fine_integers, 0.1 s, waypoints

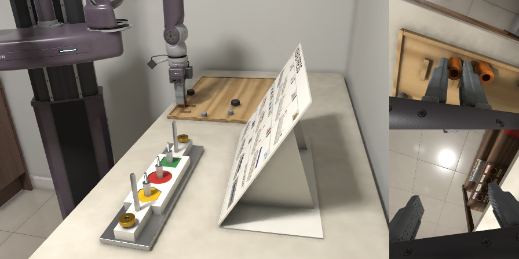R 331 -109 311, 0 0 -100, 0 100 0, 94. L 15 391 39, 0 0 -100, -94 34 0, 21. Base. Camera 1166 206 465, -89 17 -42, 22 97 -6
33098,-10932,31062,0,-31410,32,9400,1530,39070,3909,-17999,25727,48,2069,0,0,0

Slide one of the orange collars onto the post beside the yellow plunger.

33114,-10921,31062,0,-31410,16,9400,10750,39056,9909,-17991,25728,54,0,-31,11,0
